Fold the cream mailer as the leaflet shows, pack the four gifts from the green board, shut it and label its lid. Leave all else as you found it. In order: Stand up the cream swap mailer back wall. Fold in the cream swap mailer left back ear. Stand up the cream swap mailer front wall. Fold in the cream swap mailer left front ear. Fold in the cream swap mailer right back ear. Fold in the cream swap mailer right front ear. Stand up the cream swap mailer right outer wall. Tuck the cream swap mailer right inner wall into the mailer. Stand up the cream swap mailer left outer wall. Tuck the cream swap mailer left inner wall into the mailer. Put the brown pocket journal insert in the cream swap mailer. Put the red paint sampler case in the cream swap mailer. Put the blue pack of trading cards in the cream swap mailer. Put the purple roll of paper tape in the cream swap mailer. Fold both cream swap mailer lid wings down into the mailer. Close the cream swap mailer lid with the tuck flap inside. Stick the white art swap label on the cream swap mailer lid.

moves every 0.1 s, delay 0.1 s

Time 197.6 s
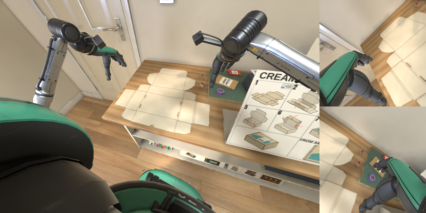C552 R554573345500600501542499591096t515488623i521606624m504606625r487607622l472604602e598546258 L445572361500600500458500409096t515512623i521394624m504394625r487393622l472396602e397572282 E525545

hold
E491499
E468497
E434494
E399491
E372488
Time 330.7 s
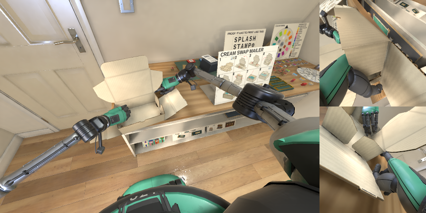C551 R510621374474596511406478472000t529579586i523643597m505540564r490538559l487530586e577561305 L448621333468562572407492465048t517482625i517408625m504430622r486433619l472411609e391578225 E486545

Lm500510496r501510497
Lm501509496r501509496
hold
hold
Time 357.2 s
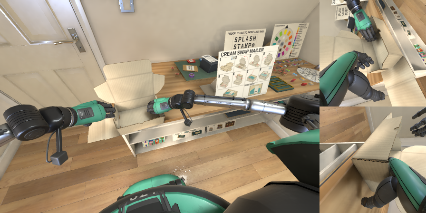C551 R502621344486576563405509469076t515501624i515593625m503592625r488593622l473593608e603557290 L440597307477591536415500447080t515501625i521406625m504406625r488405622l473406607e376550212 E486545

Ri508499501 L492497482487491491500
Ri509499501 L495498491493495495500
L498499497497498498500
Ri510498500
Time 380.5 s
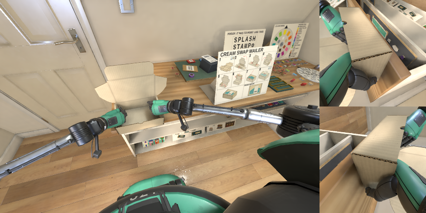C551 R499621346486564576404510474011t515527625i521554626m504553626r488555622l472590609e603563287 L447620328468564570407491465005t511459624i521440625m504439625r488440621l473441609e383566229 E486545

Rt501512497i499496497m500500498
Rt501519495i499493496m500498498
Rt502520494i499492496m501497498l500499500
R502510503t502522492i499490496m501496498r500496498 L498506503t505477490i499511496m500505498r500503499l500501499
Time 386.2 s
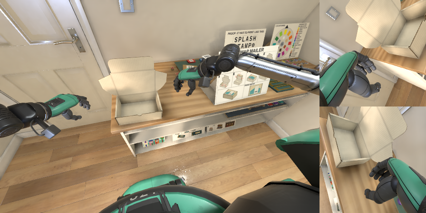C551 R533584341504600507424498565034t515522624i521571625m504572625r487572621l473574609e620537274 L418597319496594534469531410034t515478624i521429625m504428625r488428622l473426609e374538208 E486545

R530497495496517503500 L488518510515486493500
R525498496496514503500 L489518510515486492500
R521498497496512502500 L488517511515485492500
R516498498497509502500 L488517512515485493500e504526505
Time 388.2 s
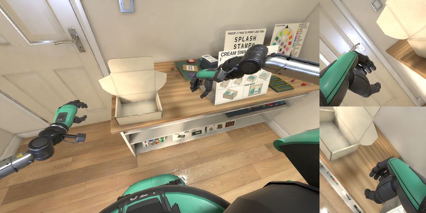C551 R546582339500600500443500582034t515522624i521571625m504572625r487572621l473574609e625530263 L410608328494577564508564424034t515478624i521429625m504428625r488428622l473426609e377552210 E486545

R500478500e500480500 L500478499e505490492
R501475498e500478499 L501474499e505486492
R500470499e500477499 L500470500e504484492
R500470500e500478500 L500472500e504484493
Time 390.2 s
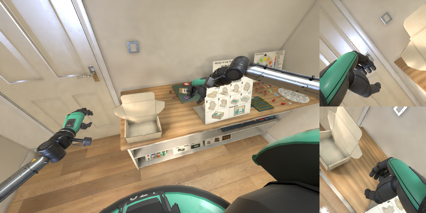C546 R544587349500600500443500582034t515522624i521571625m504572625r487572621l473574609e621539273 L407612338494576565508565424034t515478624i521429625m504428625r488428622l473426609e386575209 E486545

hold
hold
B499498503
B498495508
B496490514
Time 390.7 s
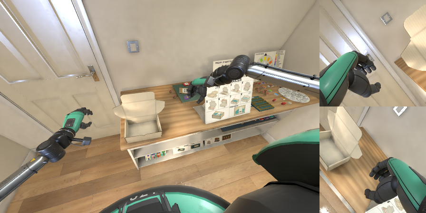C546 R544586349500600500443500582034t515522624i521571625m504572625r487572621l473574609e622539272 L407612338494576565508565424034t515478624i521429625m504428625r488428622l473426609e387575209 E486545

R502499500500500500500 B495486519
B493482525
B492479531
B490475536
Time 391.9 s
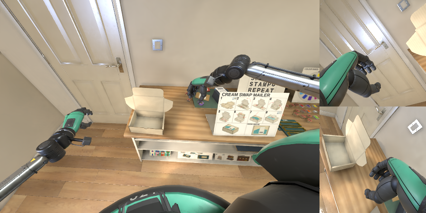C545 R544586349500600500443500582034t515522624i521571625m504572625r487572621l473574609e623539275 L407612338494576565508565424034t515478624i521429625m504428625r488428622l473426609e389575206 E486545

B483450570
B483449571
B483448573
B483447573
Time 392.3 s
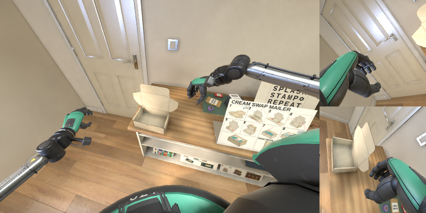C545 R544586349500600500443500582034t515522624i521571625m504572625r487572621l473574609e623539276 L407612338494576565508565424034t515478624i521429625m504428625r488428622l473426609e390575206 E486545

B482447574
B482448573
B483449573
B484449571
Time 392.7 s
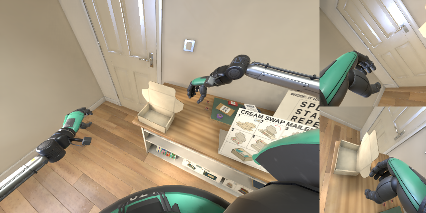C545 R544586349500600500443500582034t515522624i521571625m504572625r487572621l473574609e623539276 L407612338494576565508565424034t515478624i521429625m504428625r488428622l473426609e389575206 E486545

B484450570
B484452567
B484455565
B485457561
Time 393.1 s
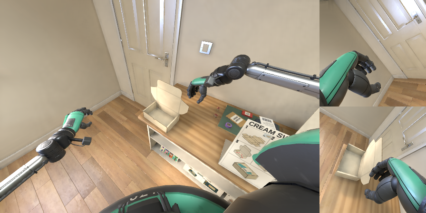C546 R544586349500600500443500582034t515522624i521571625m504572625r487572621l473574609e622539275 L407612338494576565508565424034t515478624i521429625m504428625r488428622l473426609e389575206 E486545

B486459558
B487462554
B487465550
B488468545
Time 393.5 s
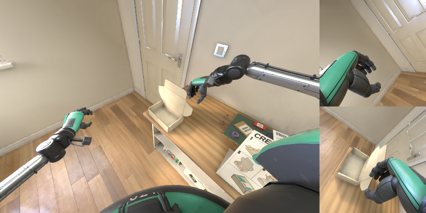C545 R544586349500600500443500582034t515522624i521571625m504572625r487572621l473574609e622539275 L407612338494576565508565424034t515478624i521429625m504428625r488428622l473426609e388575207 E486545

B490472540
B491476535
B492480529
B493483524
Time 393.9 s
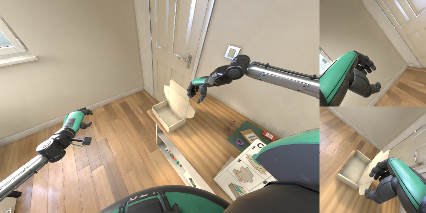C546 R544586349500600500443500582034t515522624i521571625m504572625r487572621l473574609e622539274 L407612338494576565508565424034t515478624i521429625m504428625r488428622l473426609e387575207 E486545

B495487518
B497491512
B499496506
hold
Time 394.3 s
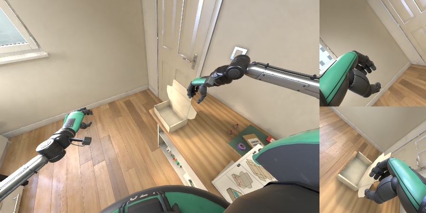C545 R543586349500600500443500582034t515522624i521571625m504572625r487572621l473574609e621539273 L407612338494576565508565424034t515478624i521429625m504428625r488428622l473426609e386575209 E486545

hold
hold
hold
hold
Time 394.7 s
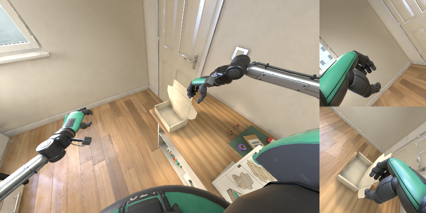C546 R544586349500600500443500582034t515522624i521571625m504572625r487572621l473574609e622539273 L407612338494576565508565424034t515478624i521429625m504428625r488428622l473426609e387575209 E486545

E497501
E478504
E446509
E410514
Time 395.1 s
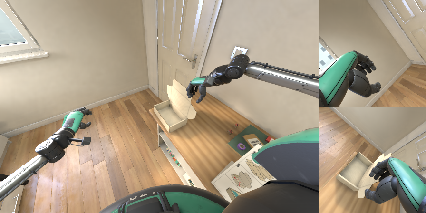C546 R535586352500600500438500578034t515522624i521571625m504572625r487572621l473574609e618538281 L400612331490576564513565425034t515478624i521429625m504428625r488428622l473426609e388575201 E482546

E383519
E371521
E378520
E403515
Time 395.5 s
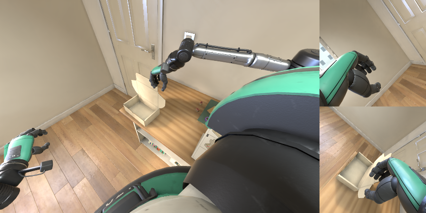C550 R482584356500600500411500546034t515522624i521571625m504572625r487572621l473574609e586537325 L366610282464576554542565437034t515478624i521429625m504428625r488428622l473426609e409573158 E458550

E440509
hold
hold
hold
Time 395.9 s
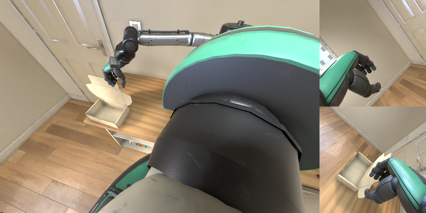C552 R449584347500600500402500520034t515522624i521571625m504572625r487572621l473574609e558536345 L357610245451576543558565451034t515478624i521429625m504428625r488428622l473426609e431573137 E442552

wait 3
Ri500501500
Rt500496501i500506502m500502501r500498500
Rt500485502i501518502m501512502r501485493l501495499
Rt500475501i502524501m502524502r502472475l504477488
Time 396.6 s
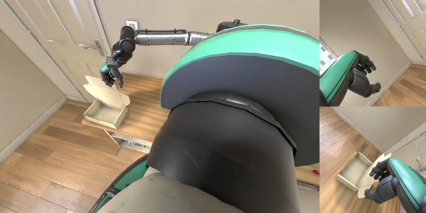C552 R449584347500600500402500520043t515518625i521578627m504575626r487568620l473573609e557536345 L357610244451576543558565451034t515478624i521429625m504428625r488428622l473426609e432573136 E442552

Rt500473499i502524499m502530500r503471455l507464467
Rt500478497i502519497m502524498r502483453l505471457
Rm501513498r501495473l502489463
Rl500500481
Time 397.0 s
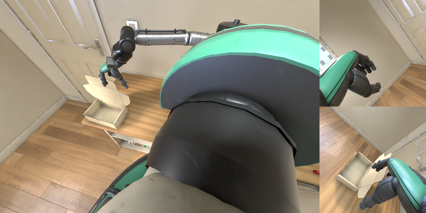C552 R448584347500600500402500520096t515490624i524605625m506605626r490540570l479537567e557536345 L357610244451576543558565451034t515478624i521429625m504428625r488428622l473426609e432573136 E442552

Rr500500498l500501495
Rr500500498l500500498
R505500504500504500500
R514500511500512500500r500500498
R526500520500521500500
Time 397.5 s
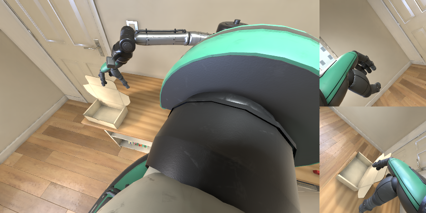C552 R451584348500600500404500527096t515488623i524606624m506606625r490539567l478539560e560534344 L357610244451576543558565451034t515478624i521429625m504428625r488428622l473426609e432573136 E442552

R535500527500529500500r500501499
R541500532500533500500
R543501533500535500500
R543501534500536499500
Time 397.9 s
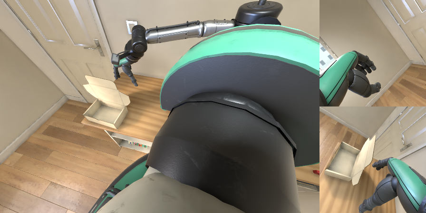C552 R466584361499600500424500565096t515488623i524606624m506606625r490540566l478539560e569519338 L357610244451576543558565451034t515478624i521429625m504428625r488428622l473426609e432573136 E442552

R542500534500536499500
R542500534501536499500
R545501534501536499500
R548503534500535499500
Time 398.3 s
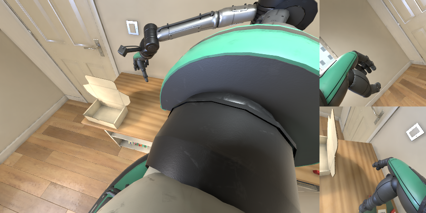C552 R481584372500600500459500591096t515488623i524606624m506606625r490540566l478539560e573512333 L357610244451576543558565451034t515478624i521429625m504428625r488428622l473426609e432573136 E442552

R552504533500534500500
R554505531500533500500
R556505529500532499500
R557506528500531499500
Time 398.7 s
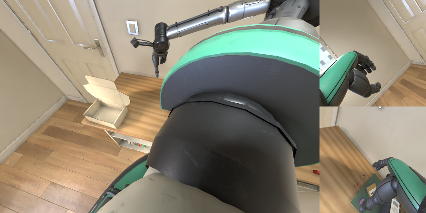C552 R502586386499600500505500600096t515488623i524606624m506606625r490540566l478539560e576507328 L357610244451576543558565451034t515478624i521429625m504428625r488428622l473426609e432573136 E442552

R557506528501531499500
R557506528501531499500
R556506528500530499500
R551506526500527499500
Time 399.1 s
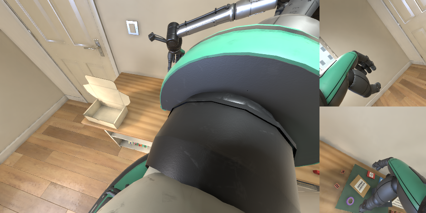C552 R525589397499600500547500588096t515488623i524606624m506606625r490540566l478539560e576506327 L357610244451576543558565451034t515478624i521429625m504428625r488428622l473426609e432573136 E442552

R541505521500522499500
R528503514500515499500
R514501506500508499500
hold
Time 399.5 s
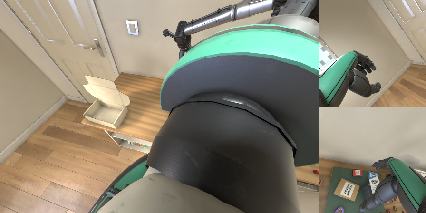C552 R540591404500600500569500572096t515488623i524606624m506606625r490540566l478539560e576507328 L357610244451576543558565451034t515478624i521429625m504428625r488428622l473426609e432573136 E442552

hold
R499500500
hold
R500506501500499500500
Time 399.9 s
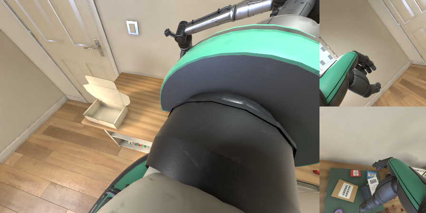C552 R541591405500600500570500571096t515488623i524606624m506606625r490540566l478539560e576507329 L357610244451576543558565451034t515478624i521429625m504428625r488428622l473426609e432573136 E442552

R501518501500498500500
R503532502501497500500
R504544502501496500500
R504550502501495500500
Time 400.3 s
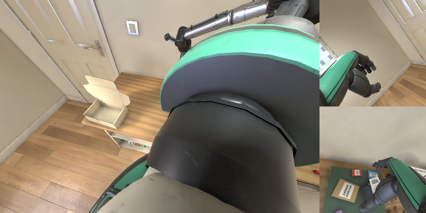C552 R542602406501600501567499574096t515488623i524606624m506606625r490540566l478539560e574511331 L357610244451576543558565451034t515478624i521429625m504428625r488428622l473426609e432573136 E442552

R504553502501495500500
R505553503501495499500
R505552503501495499500
R504548502501495500500
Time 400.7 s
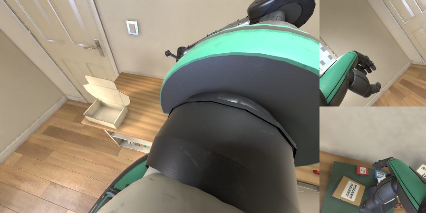C552 R543624407501600501562498579096t515488623i524606624m506606625r490540566l478539560e570520337 L357610244451576543558565451034t515478624i521429625m504428625r488428622l473426609e432573136 E442552

R503539501501496500500
R503527501
hold
R500503500
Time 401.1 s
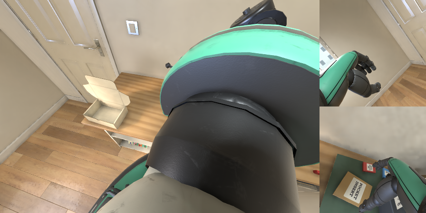C552 R544635407501600502559498581096t515488623i524606624m506606625r490540566l478539560e567527340 L357610244451576543558565451034t515478624i521429625m504428625r488428622l473426609e432573136 E442552

hold
hold
R500510500
R500522500
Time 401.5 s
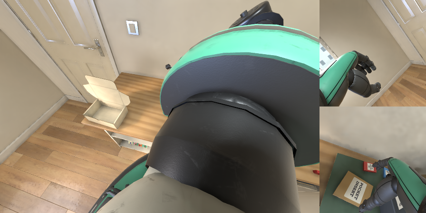C552 R544636407501600502559497581096t515488623i524606624m506606625r490540566l478539560e567528340 L357610244451576543558565451034t515478624i521429625m504428625r488428622l473426609e432573136 E442552

R500533500
R500536500
R500534499
R500528499
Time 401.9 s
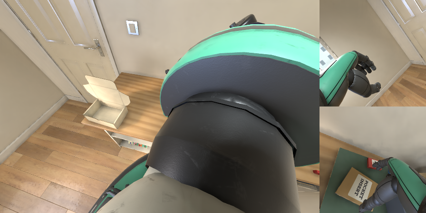C552 R544649407501600502559498581096t515488623i524606624m506606625r490540566l478539560e563538342 L357610244451576543558565451034t515478624i521429625m504428625r488428622l473426609e432573136 E442552

R501521500
R500515500
R500508500
hold
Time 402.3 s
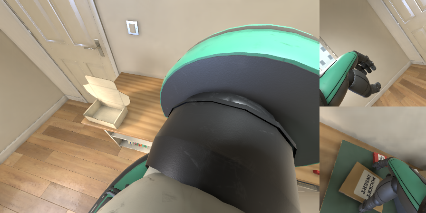C552 R544657407501600502559498581096t515488623i524606624m506606625r490540566l478539560e561543343 L357610244451576543558565451034t515478624i521429625m504428625r488428622l473426609e432573136 E442552

hold
hold
R500500500t500510501i500495501m500495500
R500501500t500516501i500489501m500489500
Rt500515501i500487501m500488500
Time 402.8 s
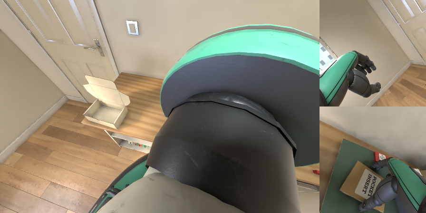C552 R544658407501600502559498581092t515494624i524600625m506601625r490540566l478539560e561544343 L357610244451576543558565451034t515478624i521429625m504428625r488428622l473426609e432573136 E442552

Rt500508501i500489500m500488500
Ri500498501m500499500
Rt500513501i499495501m500496500r500500498l501501498
Rt500523501i499492502m500493500r500500497
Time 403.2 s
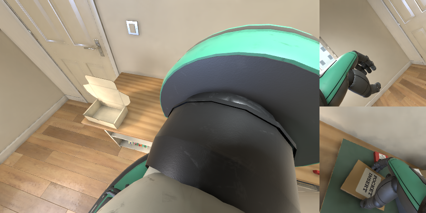C552 R544657407501600502559498581085t515497624i524597625m506597625r490540565l479539559e561543343 L357610244451576543558565451034t515478624i521429625m504428625r488428622l473426609e432573136 E442552

Rt501526501i499490501m500491500l501500497
Ri500489501m500490500r500500497l501500497
R501495501r500500497
R501484501r500500497l500500498
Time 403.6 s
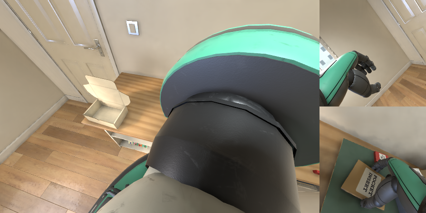C552 R544657407501600502559498581083t515498624i524597625m506597625r490540562l479539556e561543343 L357610244451576543558565451034t515478624i521429625m504428625r488428622l473426609e432573137 E442552

R500469501r500500497l500500498
R499455500
R495448497500498500500r500501497l500501498
R489448493500495500500
